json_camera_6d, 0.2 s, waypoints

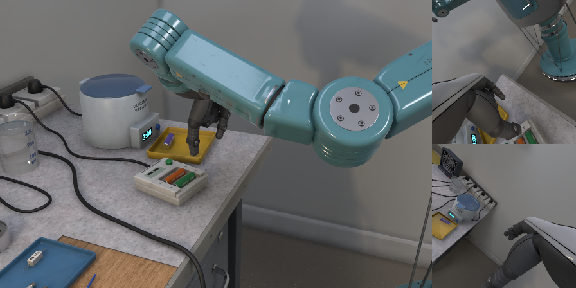R 114 -355 998, 1 89 45, -93 -16 34, 96, tips 15 -12 123, 21 106 124, 4 106 125. L -15 -8 848, -5 87 49, -57 37 -73, 38, tips 15 -11 125, 15 -84 126, 6 -43 74. Camera 460, -1 -89 -46
{"right": {"position": [0.114, -0.355, 0.998], "rotation": [-0.376, 0.424, -0.824, -0.927, -0.164, 0.338], "gripper": 0.096, "thumb": [0.015, -0.012, 0.123], "index": [0.021, 0.106, 0.124], "middle": [0.004, 0.106, 0.125]}, "left": {"position": [-0.015, -0.008, 0.848], "rotation": [0.817, 0.318, -0.481, -0.574, 0.372, -0.729], "gripper": 0.038, "thumb": [0.015, -0.011, 0.125], "index": [0.015, -0.084, 0.126], "middle": [0.006, -0.043, 0.074]}}

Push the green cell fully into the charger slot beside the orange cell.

{"right": {"position": [0.113, -0.354, 0.998], "rotation": [-0.376, 0.425, -0.824, -0.927, -0.163, 0.339], "gripper": 0.096, "thumb": [0.015, -0.012, 0.123], "index": [0.021, 0.106, 0.124], "middle": [0.004, 0.106, 0.125]}, "left": {"position": [0.000, -0.037, 0.825], "rotation": [0.817, 0.316, -0.482, -0.575, 0.378, -0.726], "gripper": 0.039, "thumb": [0.016, -0.010, 0.125], "index": [0.015, -0.085, 0.126], "middle": [0.006, -0.044, 0.074]}}
